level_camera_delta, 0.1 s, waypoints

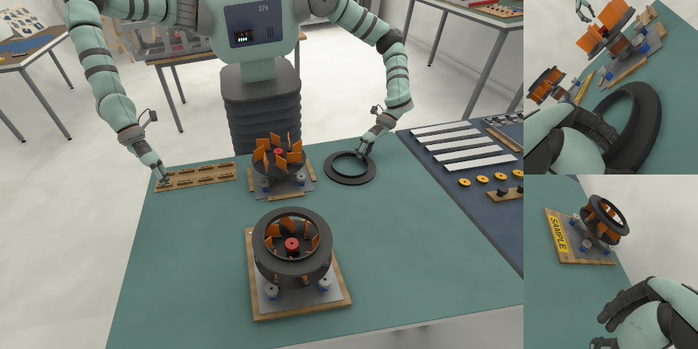R -318 471 530, 0 100 0, 62 0 -79, 14, tips 12 26 104, 20 53 105, 6 53 105. L 290 627 747, -17 98 -12, 77 20 60, 25, tips 13 -19 104, 20 -56 106, 6 -57 106. Base. Camera 644, -7 67 74, 99 10 0

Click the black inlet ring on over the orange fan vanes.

R500500500500499500501t500500500i500500500m500500500 L500501499500499500483t501483496i499507498m499507497 B500500500
